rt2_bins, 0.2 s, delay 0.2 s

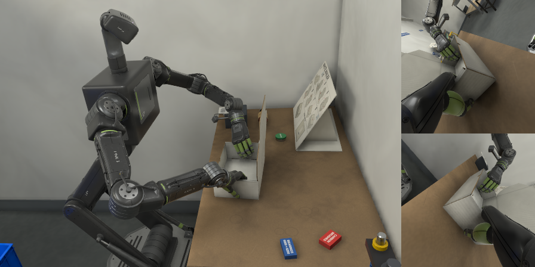R 447 -146 20, 35 7 -93, -2 100 7, 6, tips 14 50 123, 21 70 125, 4 70 125, -12 70 122, -27 70 109. L 449 130 25, 36 -8 -93, 3 100 -7, 4, tips 16 -40 122, 21 -59 124, 5 -60 124, -12 -61 120, -27 -61 109. Base. Camera 627 -1203 884, -23 85 -48, 97 20 -11

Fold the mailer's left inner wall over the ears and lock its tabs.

0 128 128 128 128 128 128 255 128 128 128 128 128 128 128 128 128 128 128 128 128 128 128 128 128 124 128 128 128 255 128 129 128 128 126 129 128 128 128 128 128 128 127 127 128 128 128 128
